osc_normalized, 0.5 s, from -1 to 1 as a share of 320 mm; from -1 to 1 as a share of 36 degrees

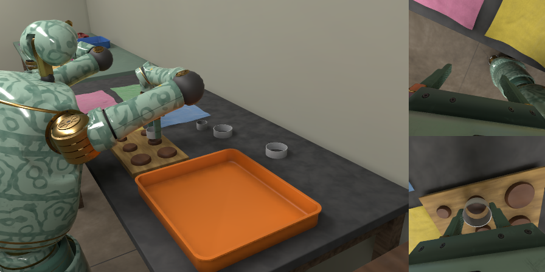R 490 -31 63, 0 0 -100, -18 -98 0, 56. L 276 468 133, 0 0 -100, 0 -100 0, 110. Base. Camera -148 -1113 606, 57 71 -41, 77 -64 -4

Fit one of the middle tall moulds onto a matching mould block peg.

[0.002, 0.001, -0.062, 0.000, 0.000, 0.000, 0.00, 0.000, 0.000, 0.000, 0.000, 0.000, 0.000, -1.00, 0.000, 0.000, 0.000]
